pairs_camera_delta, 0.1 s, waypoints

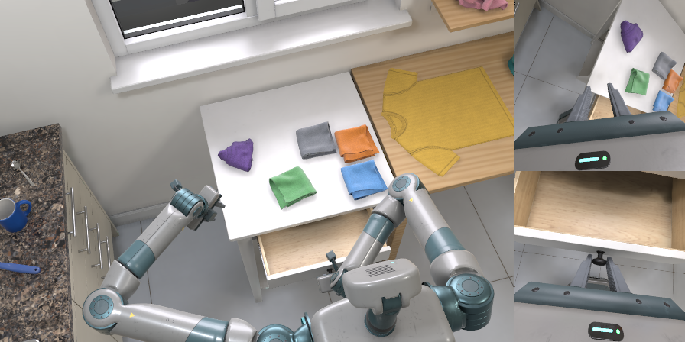R 250 353 1914, -3 10 99, 97 -23 5, 34. L -128 126 1788, 24 14 96, 60 -80 -3, 40. Base. Camera 2536, -8 -52 -85

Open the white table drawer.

R: position x=+0 y=+3 z=-2 rotation rx=-0.5 ry=+0.3 rz=-0.2 grip=-10 | L: position x=+0 y=+0 z=+0 rotation rx=+0.0 ry=-0.4 rz=-0.5 | base forward=+0 left=+0 turn_left=+0.0
